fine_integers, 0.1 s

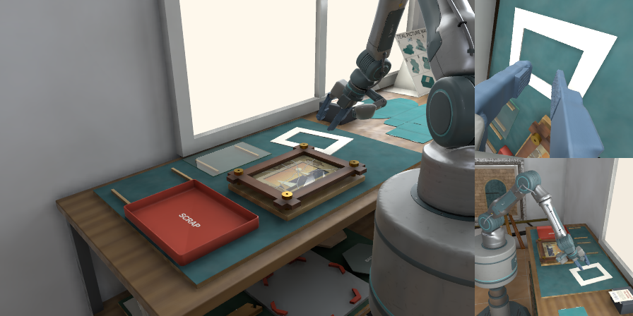R 625 -161 81, 48 22 -85, -78 -35 -52, 34. Base. Camera -416 672 557, 83 -39 -40, -45 -89 -6
62502,-16080,8127,-22254,14375,-4040,3401,0,0,0

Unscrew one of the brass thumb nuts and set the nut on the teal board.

62554,-16158,5859,-22182,14451,-4086,3401,-4,-2,0
